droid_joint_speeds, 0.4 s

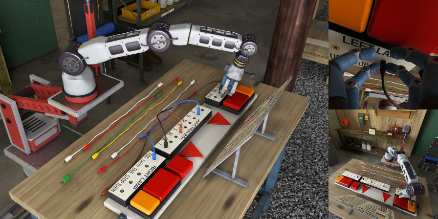R joints -26 66 32 2 99 91, 933 320 920, -27 -10 -96, 42 -91 -3, 20, tips 18 -18 131, 18 18 131, -18 11 142, -18 -13 144. Torso joints 353. Base. Camera 1449 -960 1807, -45 67 -60, 83 56 1

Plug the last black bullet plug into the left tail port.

[0.00, 0.00, 0.01, 0.00, 0.00, 0.00, 0.85, 0.000, 0.000, 0.000, 0.000, 0.000, 0.000, 0.000, -0.001, 0.003, 0.000, 0.003, 0.000, 0.000, 0.000, 0.000, 0.000]
